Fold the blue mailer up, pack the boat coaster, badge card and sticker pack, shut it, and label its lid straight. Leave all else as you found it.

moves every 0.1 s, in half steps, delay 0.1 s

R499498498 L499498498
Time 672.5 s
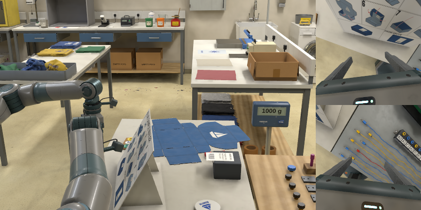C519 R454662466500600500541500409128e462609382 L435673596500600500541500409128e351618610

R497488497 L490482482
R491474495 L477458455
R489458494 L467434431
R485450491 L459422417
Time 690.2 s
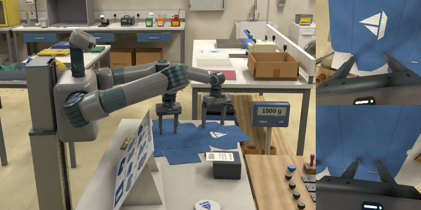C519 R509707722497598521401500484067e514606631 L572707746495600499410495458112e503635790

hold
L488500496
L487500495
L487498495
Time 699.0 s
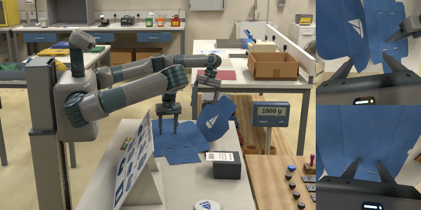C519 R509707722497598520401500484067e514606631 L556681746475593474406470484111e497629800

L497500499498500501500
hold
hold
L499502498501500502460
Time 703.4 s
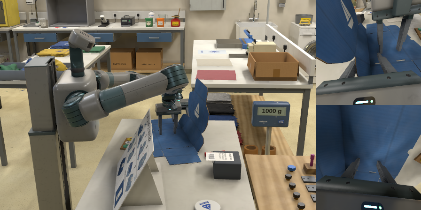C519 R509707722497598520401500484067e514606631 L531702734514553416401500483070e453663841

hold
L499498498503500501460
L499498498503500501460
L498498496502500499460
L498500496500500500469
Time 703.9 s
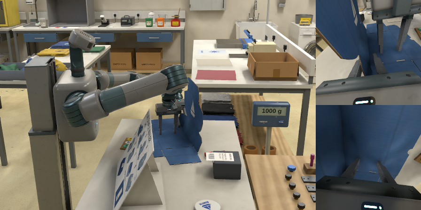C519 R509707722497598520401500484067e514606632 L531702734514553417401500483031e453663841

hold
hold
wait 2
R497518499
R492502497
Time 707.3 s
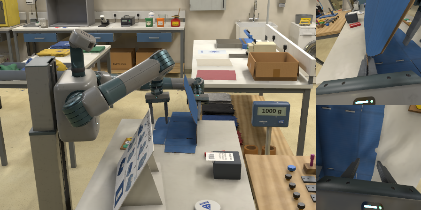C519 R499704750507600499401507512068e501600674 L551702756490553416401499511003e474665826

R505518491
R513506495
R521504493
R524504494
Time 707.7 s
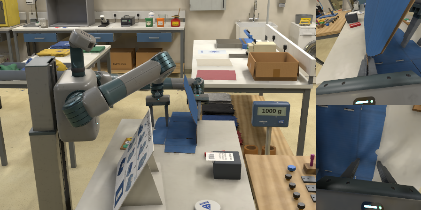C519 R499707749506600499401506511069e502602674 L551702756490553416401499511003e474665826

R522502495499500498500
R517500495501500502500e505508496
R516496496501500508500 Le506496498
R514490496502502516500
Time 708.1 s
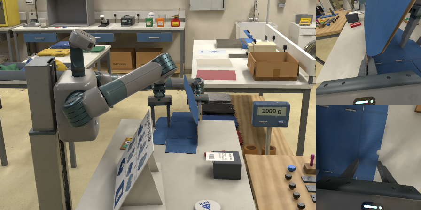C519 R501708749504600499401504510070e503603673 L552702757491553416401500511003e474665826

R512486497504502524500 L492502497501504502500
R513482499503502533500
R513480499504502542500
R514478498506502545500
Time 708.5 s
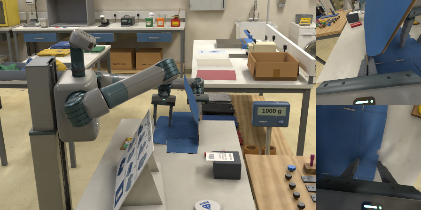C519 R502706749490600500401490510071e507609669 L553702757492553416401501510003e474664827

R518478497506502545500
R518478497508502544500
R518480497506502541500
R518484497505502528500
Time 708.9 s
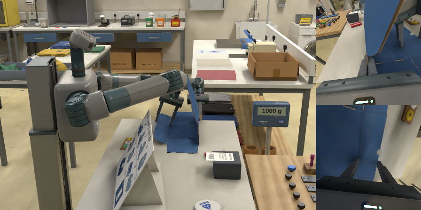C519 R503703748465593503407464509071e512621665 L553702757492553416401501510003e474664827

hold
hold
hold
hold
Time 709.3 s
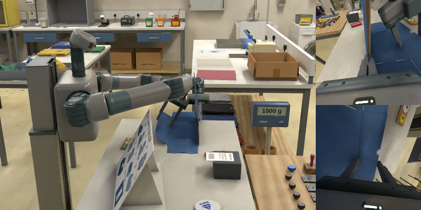C519 R504701748452588504413452508071e513627664 L553702757492553416401501510003e474664827

R494496500499504481500
R479498502496504465500
R468506502495502452500
R464516502494500450500
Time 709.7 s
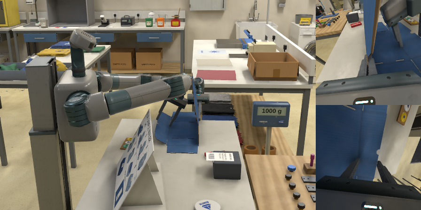C519 R503702749459591504410459510068e512623664 L552702757491553416401500511003e474664827

R474524500496500450500e464416534
R485526500496500450500e459420541
R497518497496500448500
R506508498494500450500
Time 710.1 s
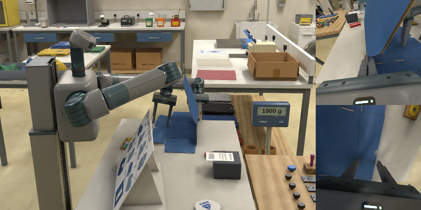C519 R499705749486599501402486511068e507609668 L552702757490553416401500512003e474664826

R516502496496500460500
R526498496498500475500
R530490494500500489500
R533480495500500500500
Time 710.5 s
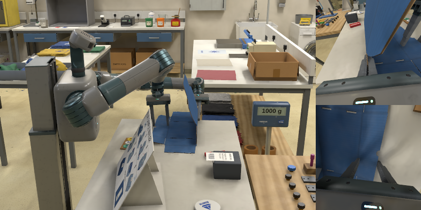C519 R501706749509600499401509511069e500599675 L552702757490553416401500512003e474664826

R537468495500500506500
R542462496
R547458493
R553458493501502493506
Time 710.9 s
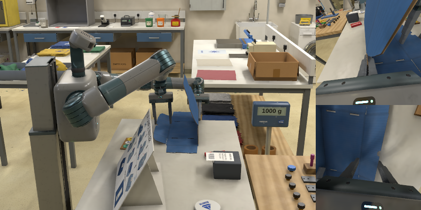C519 R504702748506600499401506510072e502599672 L553702757492553416401502510003e474664827

R562462494501502487500
R568466491500502478500
R563464491503502475500
R565462490506502472500
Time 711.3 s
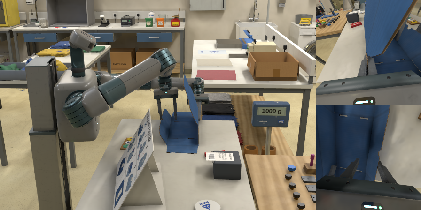C519 R512696748510599499401510510070e502597669 L553702757492553416401501510003e474664827

R572472490507502469500
R577486487508500468500
R577506487508502468500
R571520488509502470500
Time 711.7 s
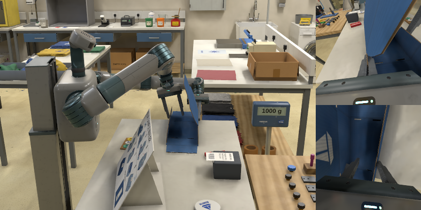C519 R523692747525597502404525511070e500591668 L552702757491553416401500510003e474664827

R558532489e517528495
R546536492504500488500e524540494
R532528493e522538495
Re512526502
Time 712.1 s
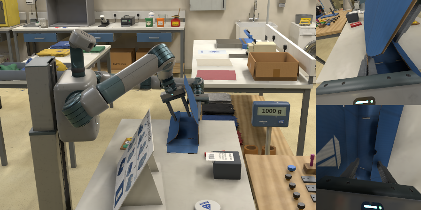C519 R531695745535593505407534513071e501593666 L552702757492553416401501510003e474664827

R526524494
hold
hold
hold
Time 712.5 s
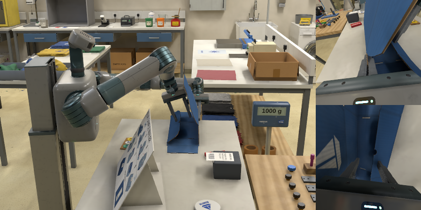C519 R532696745534594506406533513071e502595665 L552702757492553416400501510003e474664827

hold
hold
hold
hold
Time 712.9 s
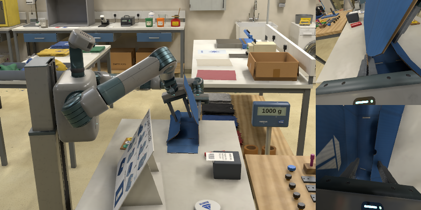C519 R532696745534594506406533513071e503595665 L552702757492553416400501510003e474664827

hold
hold
hold
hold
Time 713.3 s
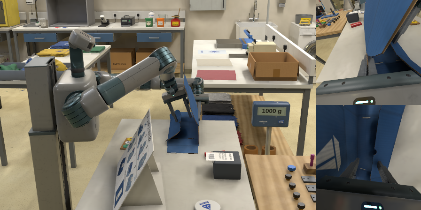C519 R532696745534594506407533513071e503595665 L552702757492553416400501510003e474664827

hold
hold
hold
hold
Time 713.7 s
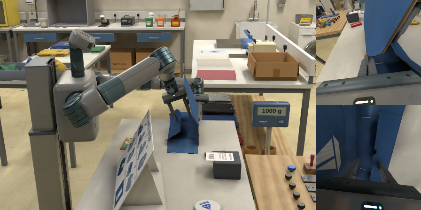C519 R532696745534594506407533513071e503595666 L552702757492553416400501510003e474664827

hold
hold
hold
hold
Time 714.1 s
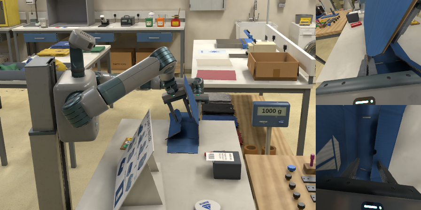C519 R532697745535594506407534513071e503595666 L552702757492553416400501510003e474664827

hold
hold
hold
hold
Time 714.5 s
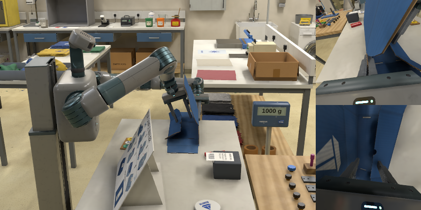C519 R532697745535594506407534513071e502595666 L552702757492553416400501510003e474664827

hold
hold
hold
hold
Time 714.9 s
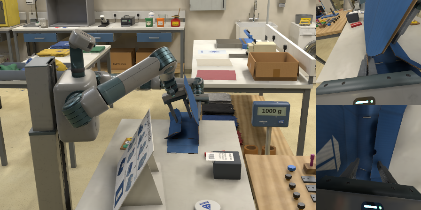C519 R533697745535594506407534513071e502595666 L552702757492553416400501510003e474664827

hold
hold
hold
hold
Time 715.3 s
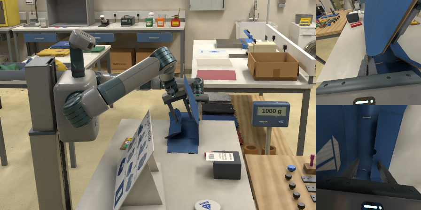C519 R533697745535593506407534513071e502595666 L552702757492553416400501510003e474664827

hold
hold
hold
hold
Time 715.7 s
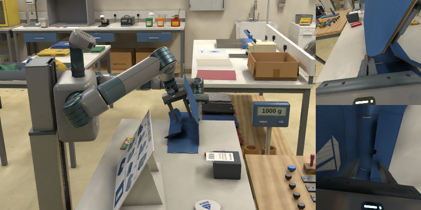C519 R533697745535593506407534513071e502595666 L552702757492553416400501510003e474664827

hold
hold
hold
R487480495502492495490
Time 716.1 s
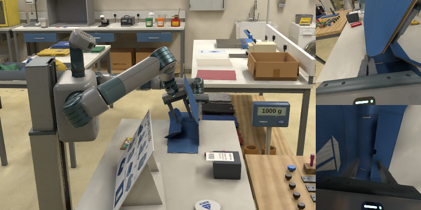C519 R533697745535593506407534513071e502595666 L552702757492553416400501510003e474664827

R461450495500482496500
R440430490493464494500
R432426487482448492460
R443432483474436489460
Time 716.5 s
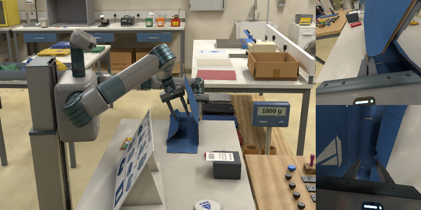C519 R529692745537593509407536506061e501590663 L552702757491553416401500511003e474664827

R464438482469432487469
R498446479468432485500
R528450478465432484500
R548452476465432484500e500486478
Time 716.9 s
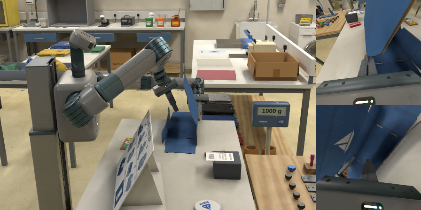C519 R522681742540591508415540467000e497583660 L552702757490553416401500512003e474664826

R557452476465432484500
R561456475465434484500
R563460474465434484500
R565466473463434485500
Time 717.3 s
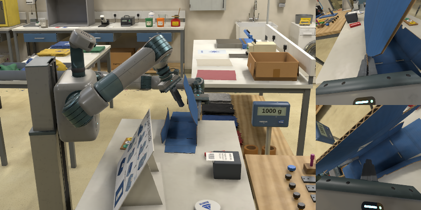C519 R531674739545589507438537431000e497580656 L552702757490553416401500512003e474664826

R568474472463434485500
R576480470464436487500
R587486470469442489500
R603492472480458493500e527532471
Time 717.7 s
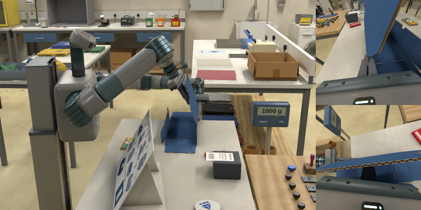C519 R542669735550587507471524407000e499581651 L552702757490553416401500511003e474664826

R610500478491476495500
R584502484
R542502487503496497500
R488498466507500497500
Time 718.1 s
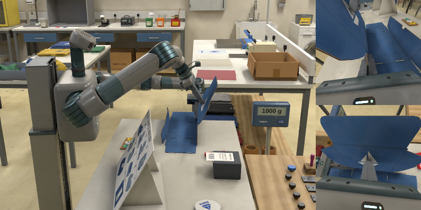C519 R558669731550586509489516402000e503586646 L552702757490553416401499511003e474664826

R449494435514500496500
R423494409516500498500
R418498396519500499500
R426502386519500499500
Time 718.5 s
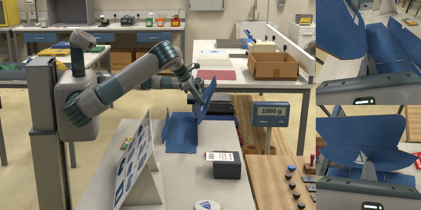C519 R554669723552584514490522403000e503583635 L552702757490553416401499511003e474664826

R439508380519502499500e483494355
R454514374520500500500e482510347
R462522373520500500500e481528341
R476536374520500500500e484550342
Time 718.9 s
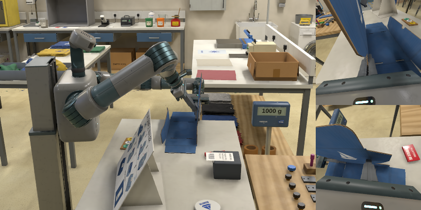C519 R544670705553581523490533406000e500581612 L552702757490553416401500511003e474664826

R488552384519500499500e488572351
R518572419517500499500e506588394
R545590457514500498500e525598440
R563602495
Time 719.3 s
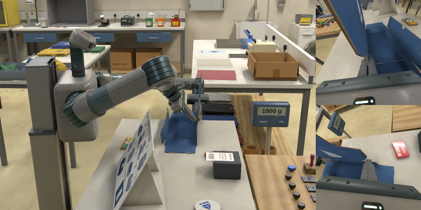C519 R542677686554578532491543410000e498590588 L552702757490553416401500511003e474664826

R561604516504500500500
R519578520503500503500
R469546519502498506500
R431518522503494512500e506504510
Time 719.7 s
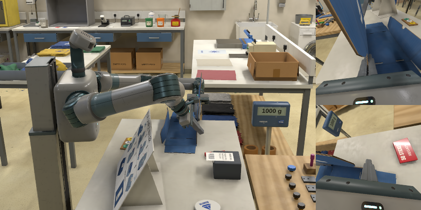C519 R551693687553577535491546412000e504605587 L552702757490553416401499512003e474664826

R416506528502490516500e502486516
R421504544502488521500
R434504560502488521500
R455502573502490521500
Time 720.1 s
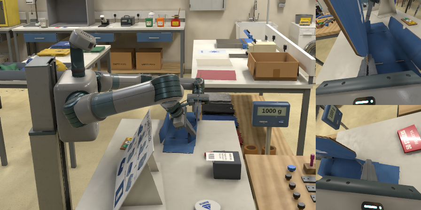C519 R540695691546580538491547412000e505604589 L551702757489553416401500513003e474664826

R476500582501490519500
R498498583501490519500e518488575
R518498579503490518500e517494571
R538496571503490518500
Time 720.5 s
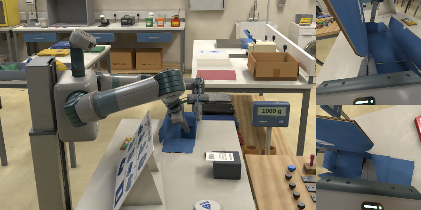C519 R535696703534585541490546412000e508602600 L551702757489553416401500513003e474664826

R550496557504492516500
R541496537
R525498518
hold
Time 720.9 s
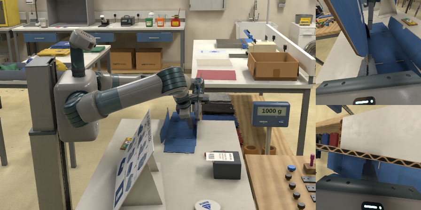C519 R541696714525587543490546412000e511603608 L552702757490553416401499512003e474664826

hold
hold
hold
R479466491500498500500
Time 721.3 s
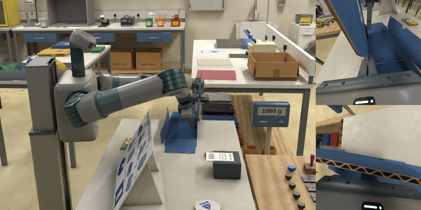C519 R542696714524587544490547412000e511604608 L552702757490553416401499511003e474664826

R456436484499498503500
R427420476498496505500e470444469
R407428474497496508500e468444470
R389448473494494511500e470452476
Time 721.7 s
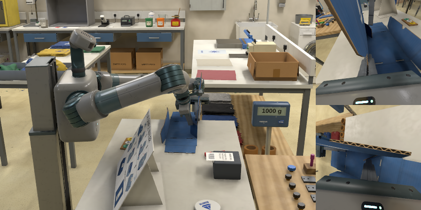C519 R537689713523587544491547412000e508598605 L552702757490553416401499511003e474664827

R380468472493494514500e474462480
R374482472492494516500e478468490
R371490476490494517500e484472498
R369506481487492521500e495482513
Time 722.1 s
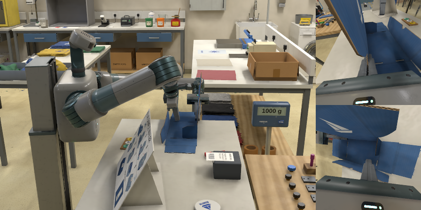C519 R519682709516590541490543410000e503590602 L552702757490553416401500512003e474664826

R370520489486490523500e503492529
R380544494486490523500
R397564497487492521500
R429588495491494515500
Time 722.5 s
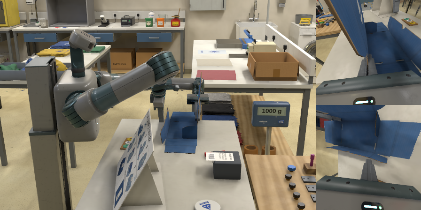C519 R499684707504593535490536407000e502587605 L552702757490553416401500511003e474664826

R462600492e535552537
R498578470504500498500e521546489
R530544448511504491500e502534438
R553516435519506488500e489534390
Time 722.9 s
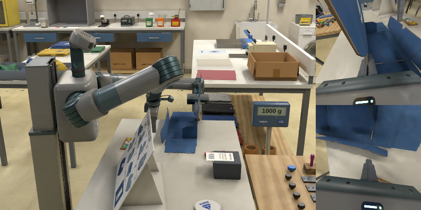C519 R491699706498595532490532406000e507594611 L552702757490553416401500512003e474664826

R566502436523504488500e480542370
R578500454527502491500e480552378
R587500475526500494500e484556400
R590502502523500497500e496548443
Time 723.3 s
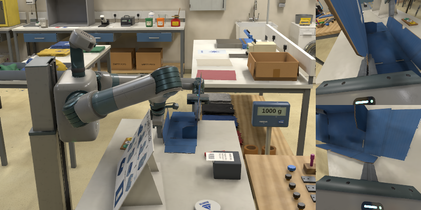C519 R500701696504590543490543410000e505600593 L552702757490553416401500511003e474664826

R587504527516500498500e510536487
R572506552
R552506574
R523512586
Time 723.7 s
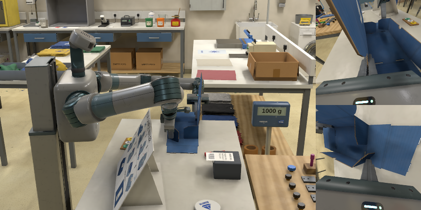C519 R514701698505585552491552415000e505606587 L552702757491553416401500510003e473664827

R496514588e534508592
R466514584e529504590
R448512572e522504580
R453508548e516506554
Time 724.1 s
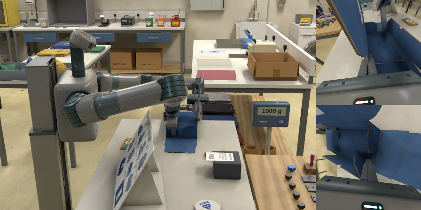C519 R516703712505585552491552415000e511608601 L552702757490553416401500512003e474664826

R471504525e510506528
Re505506511
R498498496
R528494464498500501500
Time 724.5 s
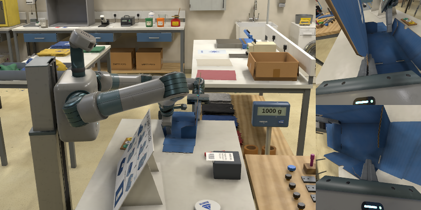C519 R511705718506585552491552415000e512608608 L552702757489553416401499513003e474664826

R558486430492502501500
R556460410478504498500
R532430411464506491500e458402492
R510398440450510480500e445352560
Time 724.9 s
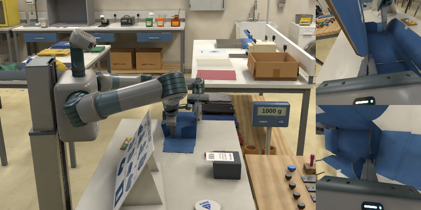C519 R517703710506587549490549413000e510605602 L552702757489553416401499512003e474664826

R502384469444512469500e435334609
R499408487454510472500
hold
hold
